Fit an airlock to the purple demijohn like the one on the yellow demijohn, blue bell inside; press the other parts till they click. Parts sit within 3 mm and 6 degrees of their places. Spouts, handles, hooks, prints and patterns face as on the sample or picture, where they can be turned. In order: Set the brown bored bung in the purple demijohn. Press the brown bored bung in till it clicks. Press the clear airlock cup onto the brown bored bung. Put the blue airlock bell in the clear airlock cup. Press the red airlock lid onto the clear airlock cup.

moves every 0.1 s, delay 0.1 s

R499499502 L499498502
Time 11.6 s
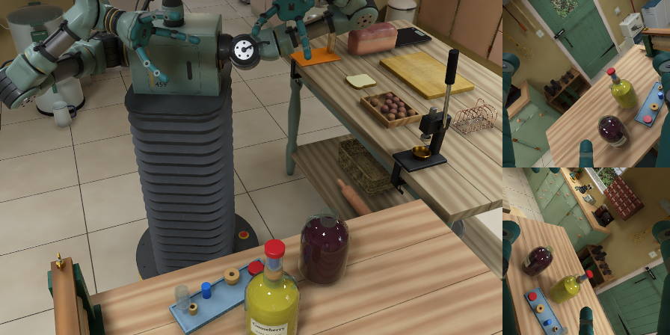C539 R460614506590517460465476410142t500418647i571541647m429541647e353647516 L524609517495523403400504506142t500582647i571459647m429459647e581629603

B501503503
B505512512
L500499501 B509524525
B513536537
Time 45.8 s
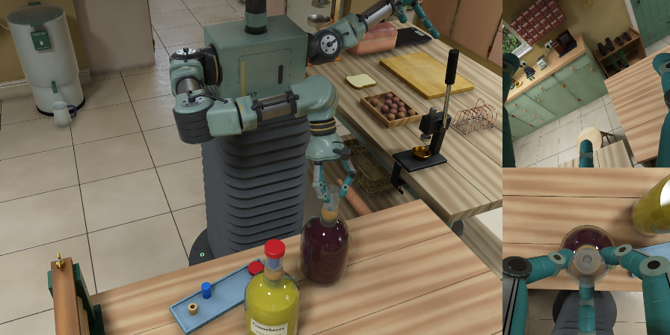C539 R550688463518591462403522508031t500477645i522512645m480512645e470645477 L613609545535523409406504465142t500582647i571459647m429459647e631628647

hold
Rt500517492i477486487m522487488
Rt500506498i491495497m508495497
R499497499t500499500i500501500m499500500
R499496499t500498500i502501500m498501500
R499494500t500497500i502501500m497502500
R499487500t500497500i503502500m497502500
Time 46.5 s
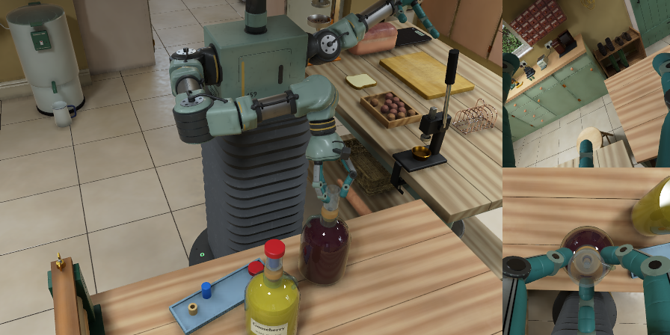C539 R550688463518590461403523508035t500475646i523513646m479513645e470645477 L613609545535523409406504465142t500582647i571459647m429459647e630628647

R497479501499500499500t500492500i506504500m493504501
R488471498496500498500m493504501
R477468495494500496500t500494500m495502501
R459480489493501495500i502502501
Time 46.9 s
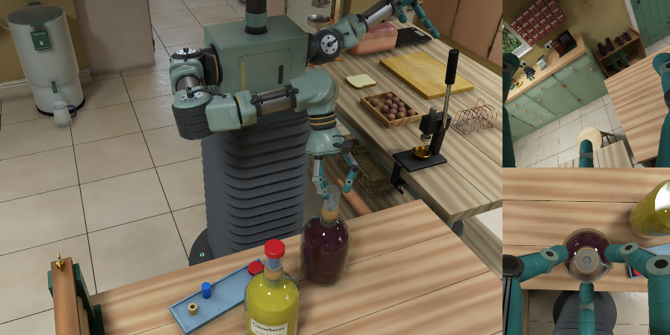C539 R549683463519590460403524508049t500468646i528516646m472517646e469641477 L613609545535523409406504465142t500582647i571459647m429459647e630628647

R445496484494501495500t500504501i497499501m503498501
R436513481496502496500t500504500
R434522480498503497500t500505500i496498500m504498500
R435527480501503498500t500504499i495497499m505497499
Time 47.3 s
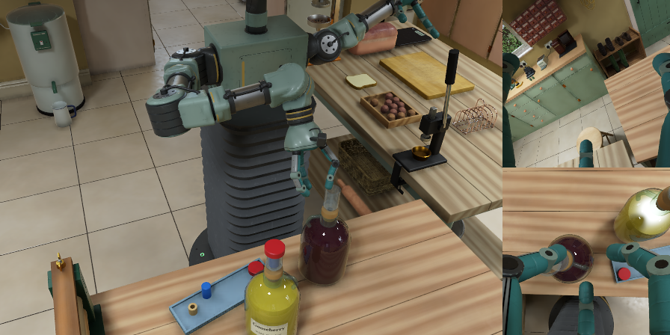C539 R535680458523586453405529507048t500469647i528516647m472516647e453641476 L613609545535523409406504465142t500582647i571459647m429459647e630628647

R436531481503503500500t500509497i488493495m512493495
R437533481506503501500t500503500i496498499m504498499
R438535481508503502500t500497501i503502501m497502501e446528512
R439537480510504503500t500495502e453527513
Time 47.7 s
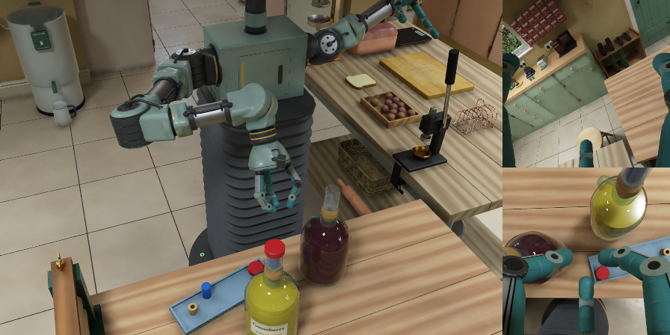C539 R515689452522586455405530511030t500476645i519511644m481511644e433649477 L613609545535523409406504465142t500582647i571459647m429459647e631629647

R440539481512504504500e458525514
R442542481514504505500
R444544481517503507500
R447547482520503508500
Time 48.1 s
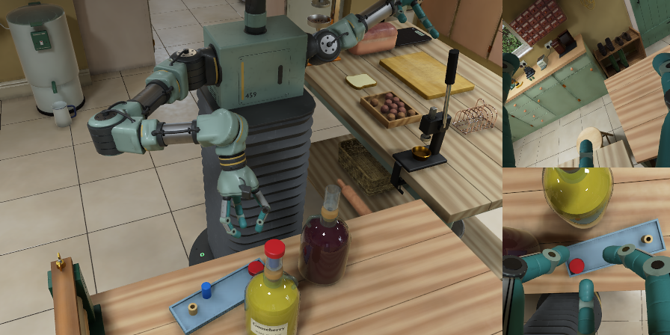C539 R497701445517592465405525518042t500471647i525514646m475514646e418657482 L613609545535523409406504465142t500582647i571459647m429459647e631629647

R450549483521504509500
R456553485521504509500
R464554488519503509500
R475547492515502508500
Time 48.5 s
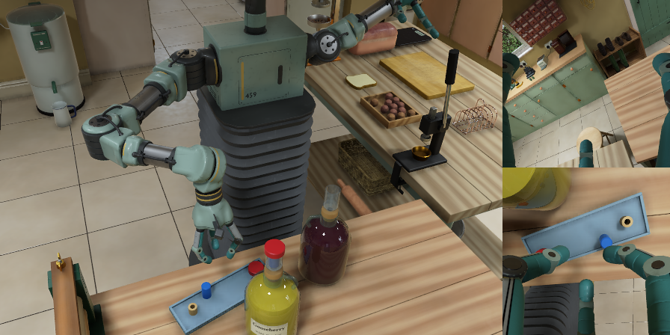C539 R480717440508599485404511526042t500471647i525515646m475515646e415662483 L613609545535523409406504465142t500582647i571459647m429459647e631629647

R485537495510501506500
R493522498
hold
hold
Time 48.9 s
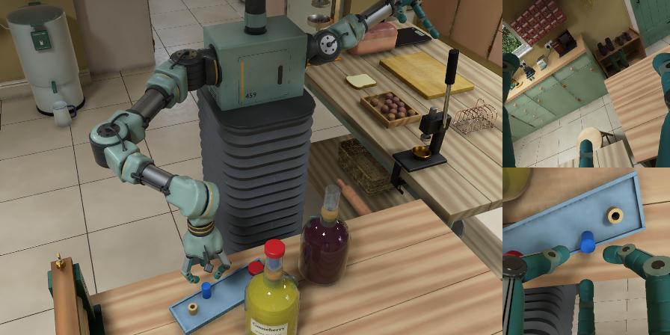C539 R474731438500600499404500528042t500471647i525515646m475515646e418666482 L613609545535523409406504465142t500582647i571459647m429459647e630629647

hold
hold
hold
R500507501t500504500i497498501m503498501
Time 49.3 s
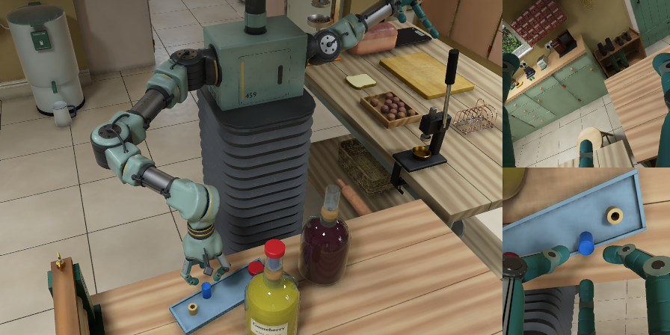C539 R474732438500600500404500528042t500471647i525515646m475515646e419667482 L613609545535523409406504465142t500582647i571459647m429459647e630629647

R499516502t500503499i497498499m503498499
R499525502t500507498i492496497m508495497
R499529502t500502499i498499499m502499499
R499526501t500504499i495497499m505497499
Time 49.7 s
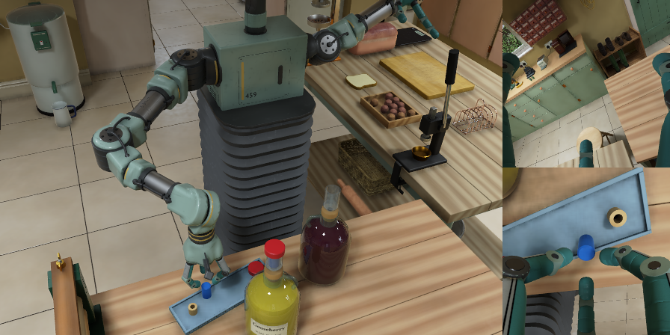C539 R474737438500600500404500528031t500476645i520512645m480511645e419669482 L613609545535523409406504465142t500582647i571459647m429459647e630629647

R500520501t500499501i501500501m499501501
R500512501t500503499i496498499m504498499
Rt500498502i503502502m497502502
R499501501t500498501
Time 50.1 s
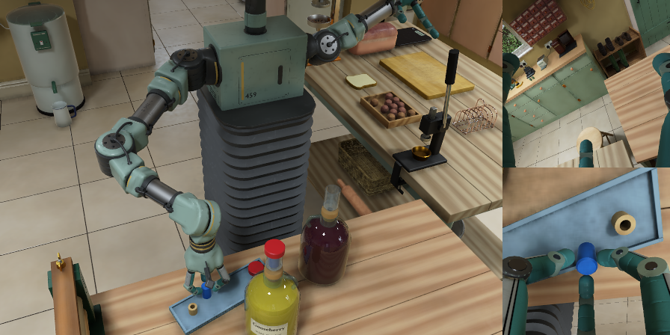C539 R474744438500600500404500528027t500478645i518511645m482511645e420673482 L613609545535523409406504465142t500582647i571459647m429459647e630629647

Rt500501501i499499501m501499501
Rt500505500i496498500m504498500
Ri496497500m504497500
Rt500505500i496498500m504498500
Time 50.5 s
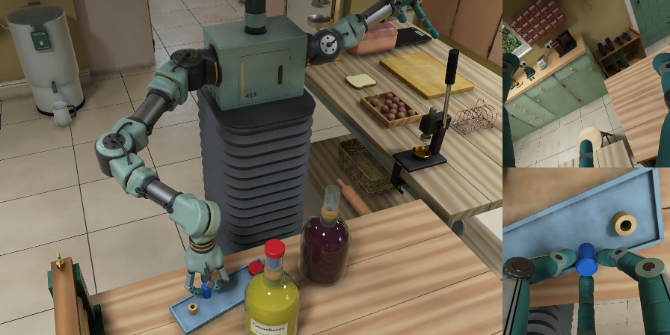C539 R474744438500600500404500528025t500480647i518510646m482510646e420673482 L613609545535523409406504465142t500582647i571459647m429459647e630629647

Rt500505500i496498500m504498500
Rt500503500i498499500m501500500
Rt500503498i495497497m505497497
Rt500506497i491494495m510494495
Rt500509495i487492493m513492493
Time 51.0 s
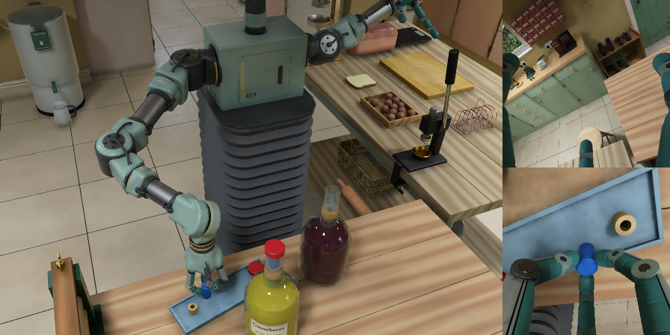C539 R474744438500600500404500528020t500483647i516509647m484510647e420673482 L613609545535523409406504465142t500582647i571459647m429459647e630629647

Ri488493494
Ri488494494m511493494
hold
hold
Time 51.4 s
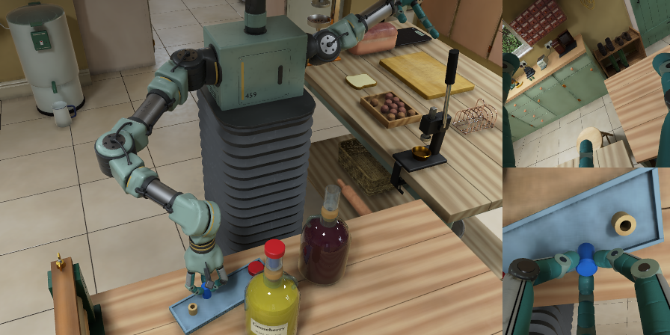C539 R474744438500600500404500528018t500483646i515508646m485509646e420673482 L613609545535523409406504465142t500582647i571459647m429459647e630629647

R500489501499500499500
R501478502498500498500
R506461504492500496500
R512447507487500493500
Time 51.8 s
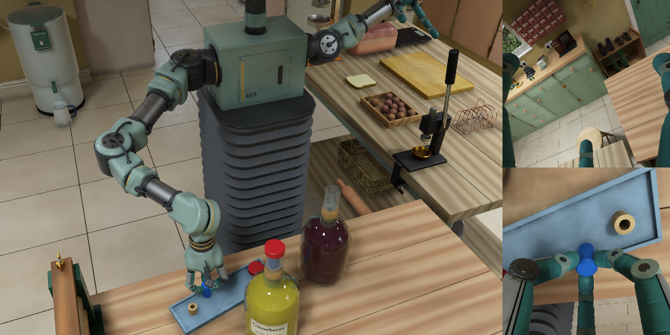C539 R474742438500600499404501528018t500483646i515509646m485508646e419672482 L613609545535523409406504465142t500582647i571459647m429459647e630629647

R521438510482500491500
R529435513479500489500
R537436515478500489500
R542439517478500489500
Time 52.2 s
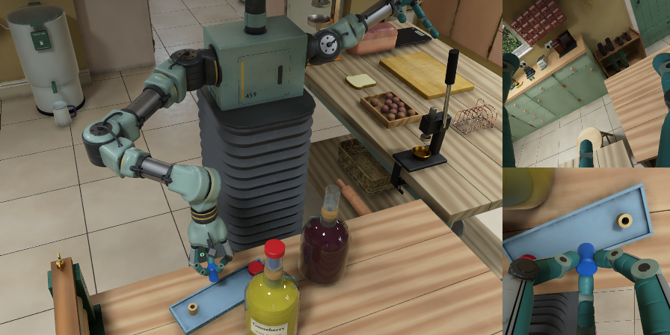C539 R480725440509598482405513527018t500483646i515509646m485508646e413666484 L613609545535523409406504465142t500582647i571459647m429459647e630629647

R546441517482500491500
R549444518487500493500
R552445518492500496500
R554447518
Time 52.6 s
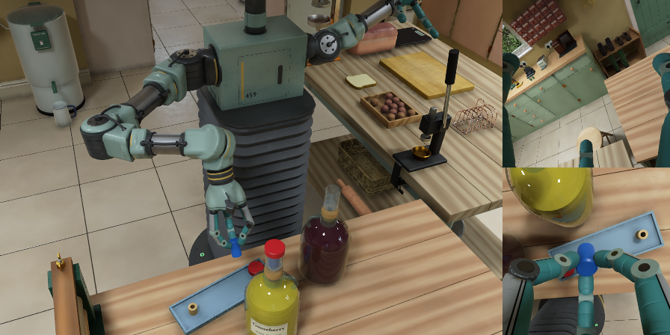C539 R494706444518591462407528522018t500483646i515509646m485508646e415660483 L613609545535523409406504465142t500582647i571459647m429459647e630629647

R556449519499500500500i488494494m512494494
R557451519502500501500
R559453519508500504500
R560455519513500507500
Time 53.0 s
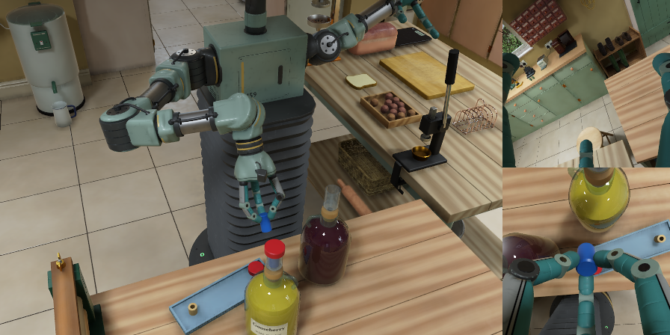C539 R511690450520589460407530522018t500483646i515509646m485509646e431650478 L613609545535523409406504465142t500582647i571459647m429459647e630628647

R562457519518500509500e585459500
R562459519520500511500e590460508
R561465519521499511500
R558471518521499510500
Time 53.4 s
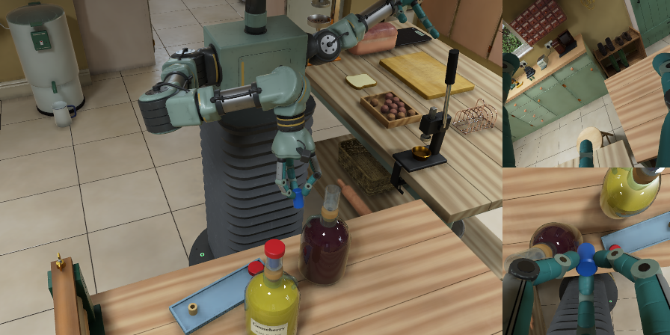C539 R531677456511596475405518526018t500483646i515509646m485509646e456637477 L613609545535523409406504465142t500582647i571459647m429459647e630628647

R549482515518500508500
R537493512513500506500
R522500508508501504500
R510502504
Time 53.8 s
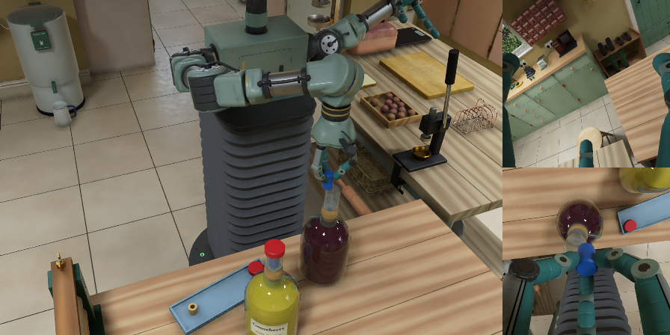C539 R547670461500600496404502527018t500483646i515509646m485509646e481628484 L614609545535523409406504465142t500582647i571459647m429459647e630628647

hold
hold
R499499501
hold
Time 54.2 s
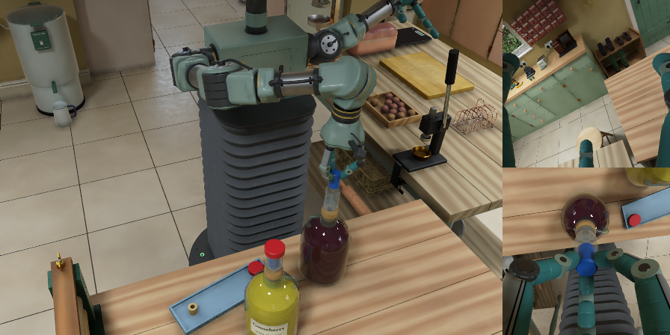C539 R550671462499600499404499528018t500483646i515509646m485509646e486628486 L613609545535523409406504465142t500582647i571459647m429459647e630628647

hold
R498502501
R498507501i487495494
R498511500
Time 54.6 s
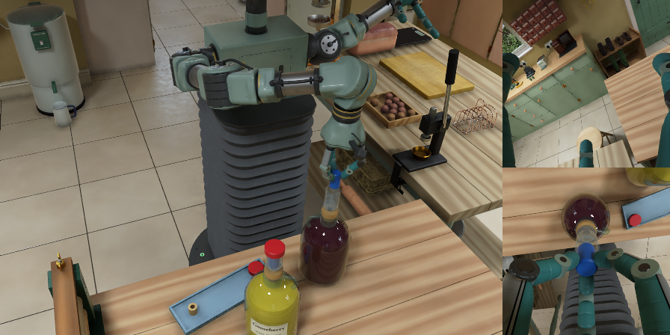C539 R551671462499600499404499528018t500483646i515509646m485509646e486628486 L613609545535523409406504465142t500582647i571459647m429459647e630628647

R498514500
R498514500
R498515501501500500500
R498514501
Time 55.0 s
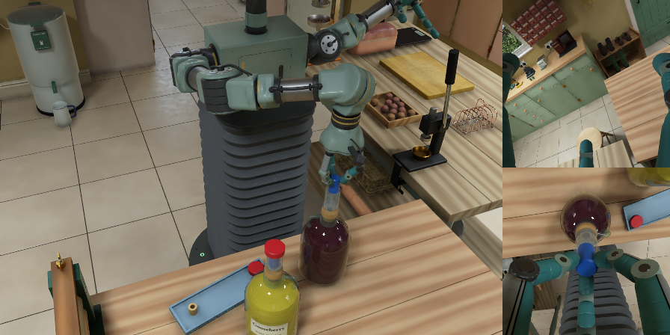C539 R550675462499600499404499528018t500484646i515509646m485509646e485631484 L613609545535523409406504465142t500582647i571459647m429459647e630628647

R499514501
R499510501
hold
hold
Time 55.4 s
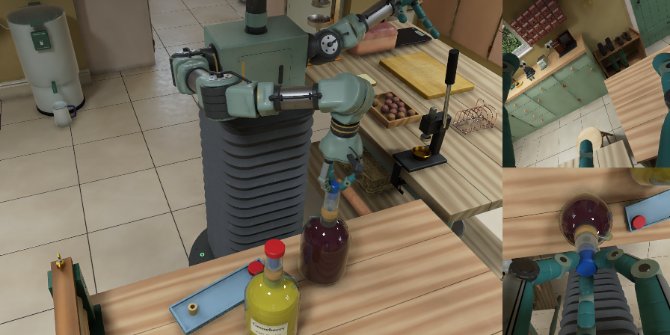C539 R551680462498600500404499528018t500484646i515509646m485509646e485634483 L613609545535523409406504465142t500582647i571459647m429459647e630628647

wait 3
R498499501
R497499501
hold
hold
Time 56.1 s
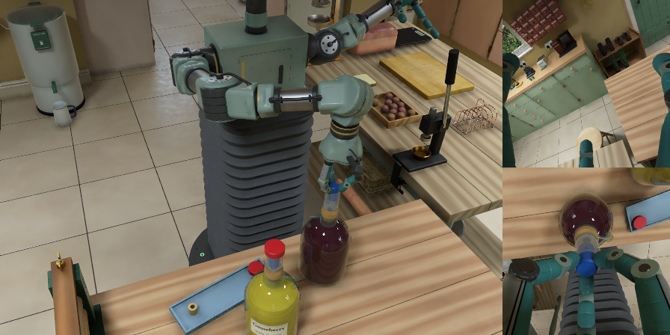C539 R551681462498600500404499528018t500484646i515509646m485509646e485635483 L613609545535523409406504465142t500582647i571459647m429459647e630628647

hold
Rt500507497i489494494m512495494
R498498501t500503499i495497498m505498498
R498497501t500499500i500501500m499500500
